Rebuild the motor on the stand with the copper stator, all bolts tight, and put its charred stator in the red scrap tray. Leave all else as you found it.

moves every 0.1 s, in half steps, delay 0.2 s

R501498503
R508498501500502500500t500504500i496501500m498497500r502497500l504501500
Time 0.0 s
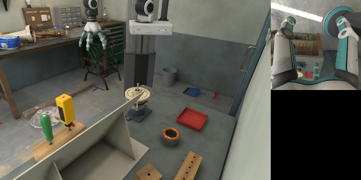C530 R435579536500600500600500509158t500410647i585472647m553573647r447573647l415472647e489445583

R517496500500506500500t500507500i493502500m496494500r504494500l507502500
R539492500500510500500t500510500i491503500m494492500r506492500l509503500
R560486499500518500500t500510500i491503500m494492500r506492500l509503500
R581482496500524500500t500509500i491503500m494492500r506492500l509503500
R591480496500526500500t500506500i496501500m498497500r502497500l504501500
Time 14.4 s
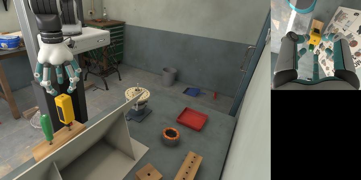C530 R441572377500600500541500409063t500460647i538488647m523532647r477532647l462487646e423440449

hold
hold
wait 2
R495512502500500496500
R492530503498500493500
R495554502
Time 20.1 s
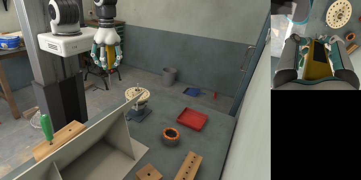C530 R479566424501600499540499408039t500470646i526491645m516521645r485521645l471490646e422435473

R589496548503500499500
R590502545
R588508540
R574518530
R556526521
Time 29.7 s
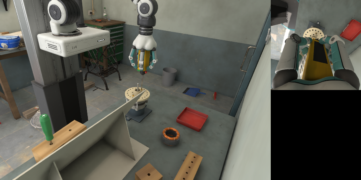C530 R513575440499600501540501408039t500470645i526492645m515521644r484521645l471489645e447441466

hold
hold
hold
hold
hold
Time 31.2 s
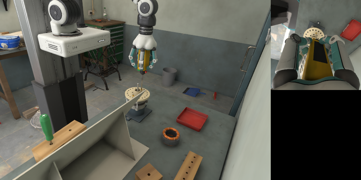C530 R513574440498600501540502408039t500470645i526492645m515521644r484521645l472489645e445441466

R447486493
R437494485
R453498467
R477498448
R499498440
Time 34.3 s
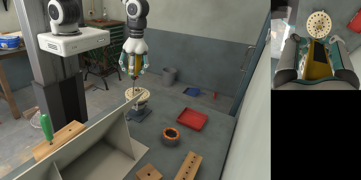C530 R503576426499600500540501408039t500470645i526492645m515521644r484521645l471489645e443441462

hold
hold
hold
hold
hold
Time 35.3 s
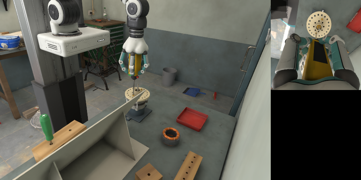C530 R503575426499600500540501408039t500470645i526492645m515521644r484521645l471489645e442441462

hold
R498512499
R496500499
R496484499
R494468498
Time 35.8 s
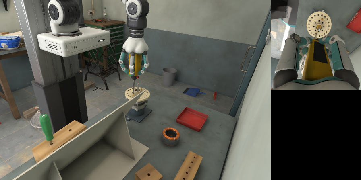C530 R503575426499600500540501408039t500470645i527492645m515521644r484521645l472489645e442441462

R485454490500498500500
R469452480
R446462461500498500500
R427476445500496500500
R418490435500496500500
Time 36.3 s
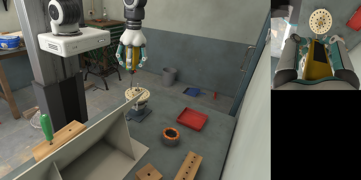C530 R497566421499600500541501409039t500470645i527492645m515521644r484521645l472489645e434438465

R414500433500496500500
R412506433
R412510433499496502500
R414514433499496502500
R414518433497496501500
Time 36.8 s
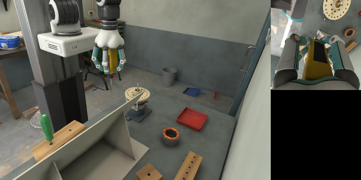C530 R475566403499600501544501410039t500470645i526492645m515521644r484521645l472489645e427437463

R414522433497496501500
R416524434499496502500
R418530435499496502500
R421538438497496501500
R432546449
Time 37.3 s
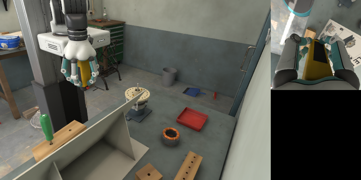C530 R452573386499600501548501412039t500470645i526492645m515521644r484521645l472489645e426439453

R448548461499498502500
R470542478
R488532493
R498516499498498499500
R499504502
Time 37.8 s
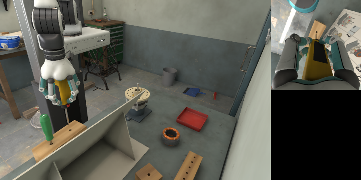C530 R441585377498600501549502413039t500470645i526492645m515521644r484521645l472489645e425444440

R499498502
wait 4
R499498504
hold
hold
R499496502
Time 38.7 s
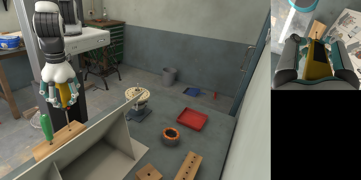C530 R441586377499600501550501413039t500470645i527492645m515521644r484521645l472489645e425444440

hold
R499498502
R501504503
R502512501
R502524501
R499534502
R499546502
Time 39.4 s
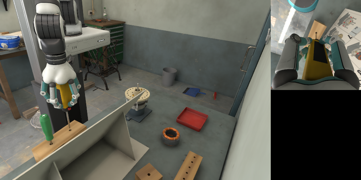C530 R441588377499600501550501413039t500470645i526492645m515521644r484521645l472489645e426446437

R497554501
R499550502
R499538502
R499526502
R499516502
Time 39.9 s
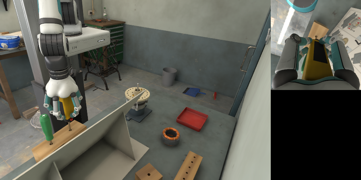C530 R442601377499600501550501413039t500470645i526492645m515521644r484521645l472489645e429452427

R499506502
R499500502
hold
hold
hold
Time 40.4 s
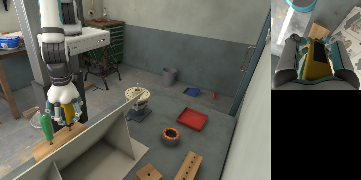C530 R442605377499600501550501413039t500470646i527492645m515521644r484521645l471489646e429453425

hold
Rt500526485i466510476m480473477r520473477l535513476
R499496502i467510477m481473478r520474478l534513477
Rt500514494i482506491m490485491r511486491l519507491
R499494502t500501500i499500500m500499500r501500500l501500500
Rt500499500i501500500m500501500r500501500l500499500
R499492502l500500499
R497490501t500502499i498501499m499499499r501499499l502501499
R497488501t500501499i498501499l501501499
R499488502t500497499i501500499m501501499r499502499l498500499
R499486502t500492500i508497500m505507500r494508500l492499500
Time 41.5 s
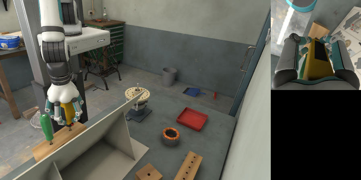C530 R441604377499600501550501413044t500468646i529491646m517524645r483523645l470488646e429453426

Rt500489501i512496500m508511501r491512501l488498501
R497494503t500493501i510496501m507509501r494510501l492499501
Ri505498501m504505501r497505501l497499501
hold
R500500500
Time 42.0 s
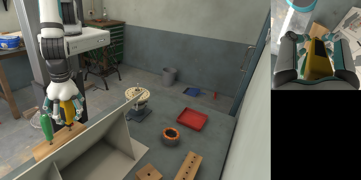C530 R441601377499600500550501413067t500458646i539487646m524533646r476533646l460487646e429451428

R500492500
R499480502
R499456504
R499430502
R499410502
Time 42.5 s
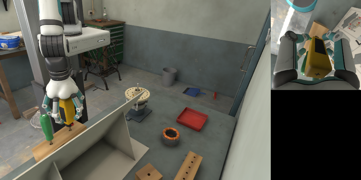C530 R442597377499600501550501413068t500458646i540487647m525534646r475534646l460487647e428449431

R499402502
R504410506t500503500i496501500m498498500r502498500l504502500
R512430513500502500500t500507500i493502500m496495500r504495500l507503500
R530452528500504500500t500510500i490503500m495492500r506492500l510504500
R553468548502504501500t500511500i490503500m494491500r506491500l506502500
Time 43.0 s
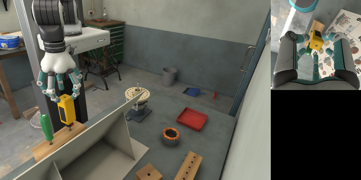C530 R443574379499600500549500413063t500461646i537488647m523532646r477532646l463488647e424440449

R570480563502506501500t500505500i495502500m498496500r503496500l506502500
R579492568500506500500t500504500i496501500m497496500r503496500l504501500
R580500571501506498500t500503499i494502498m497496499r503496499l507502498
R581504569501506498500t500510496i485505493m491488494r509488494l515505493
R579508568501508498500t500500501i499500500m499499500r500499500l501500500
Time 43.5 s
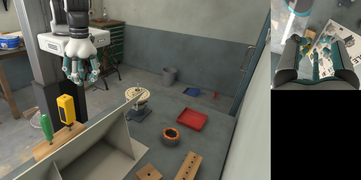C530 R461570394498600500545501411042t500471646i527491647m518524646r483524646l472491647e426438459

R579512568501508498500i504499502l496499502
R579516568501506498500t500495502r496505503
R579520568501506498500
R579522568501506496500
R577524568501506496500
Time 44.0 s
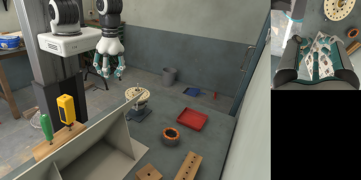C530 R483573413498600499539500408040t500471647i526492647m516522646r483522646l473491647e433438462

R575530567501508498500
R574536564501508498500
R568542558
R555548546501504496500
R536548531
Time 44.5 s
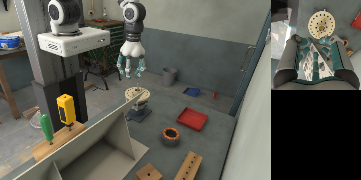C530 R504582430498600499534500406040t500471647i527491647m516523646r483523646l473491647e446442462

R514540514
R501524503
R496510499
hold
hold
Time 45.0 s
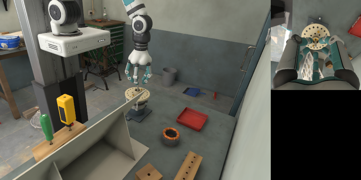C530 R509591434500600500533500405040t500471647i527491647m516523646r483523646l473491647e454446460

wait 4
R496498499
hold
R496498499
hold
hold
R495506496
R494518493
R494534493
R495544496
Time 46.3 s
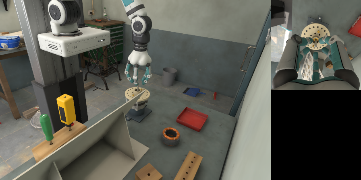C530 R508592434500600500533500405040t500471647i527491647m516523646r483523646l473491647e456447459

R496544499
R498534499t500502500i498500500m500499500r501499500l502500500
R496524499t500503499i496501499m498497499r502497499l504501499
R496516500t500509496i487504494m493490495r508490495l513504494
Rt500501500i498501500m499500500r501499500l502501500
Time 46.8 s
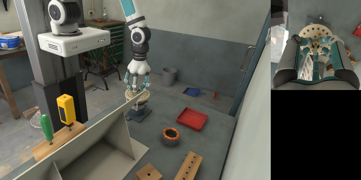C530 R508603433500600500533500405039t500472646i526491647m516522646r484522646l474491647e463452455

R498500499i503499501r499502501l497499501
Rt500499501i499500500m500499500r501499500l501500500
Rt500510495i485505492m491487493r509487493l515505492
Rt500519490i474509484m484478485r516478484l526509484
Rt500520489i472509482m484478483r517477482l528509482
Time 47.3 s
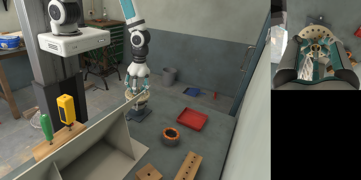C530 R508604433500600500533500405032t500475646i522493645m514519645r486519645l477493645e463453455

hold
hold
R498496499i474510482r515479483
R498492499l526507482
R496490499
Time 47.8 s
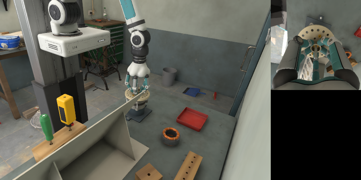C530 R508604433500600500533500405026t500478645i520493645m512517644r489516644l480494644e463453455

R496490500
R497490501
R498490499l527506483
hold
hold
